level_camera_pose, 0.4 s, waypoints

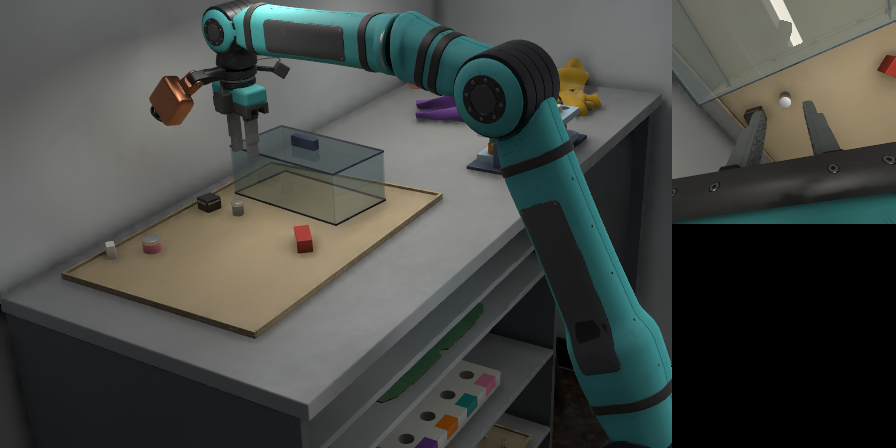R -201 603 1695, 0 100 0, 62 0 -78, 41. Base. Camera 735, -2 41 91, 100 6 0
R450651674500600500562500422041 B500500500

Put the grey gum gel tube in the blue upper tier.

R444670670500600500566500425041
